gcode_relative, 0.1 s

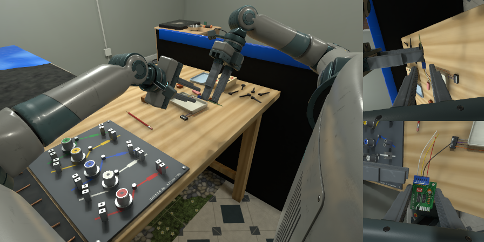R 405 -377 135, 14 51 -85, -22 -82 -53, 49. L 447 -341 156, -22 -82 -53, 14 52 -85, 26. Camera 161 215 467, 43 -72 -55, -86 -50 -1

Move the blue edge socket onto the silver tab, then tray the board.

T1 G91 G1 X0.0 Y0.0 Z0.0 A0.0 B0.0 C0.0 S38.7
T2 G91 G1 X-1.2 Y-3.0 Z-2.2 A-0.2 B-0.4 C0.0 S20.0
